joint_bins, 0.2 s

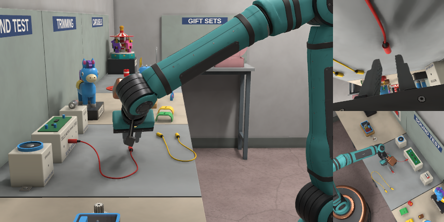R joints -8 1 118 -48 70 111, 635 -79 45, 9 -69 -72, 99 13 0, 24. Camera 595 1061 389, -6 -97 -22, -100 6 0

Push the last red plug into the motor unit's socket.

130 129 131 126 122 130 55
